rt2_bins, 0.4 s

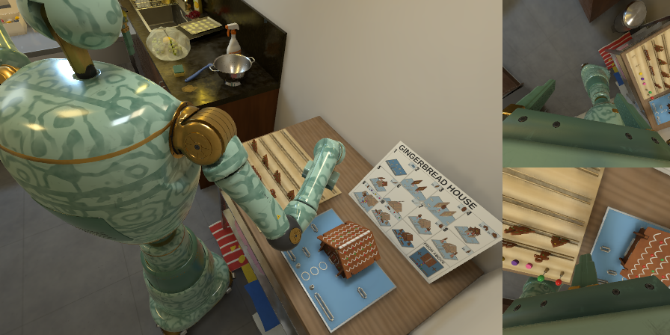R 251 -524 163, -1 0 -100, -25 -97 0, 0. L 347 223 520, 0 0 -100, 0 -100 0, 110. Base. Camera -335 -433 942, 62 16 -77, 29 -96 3

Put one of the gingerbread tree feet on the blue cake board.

0 176 183 122 128 129 178 255 128 128 128 128 128 128 0 128 128 128
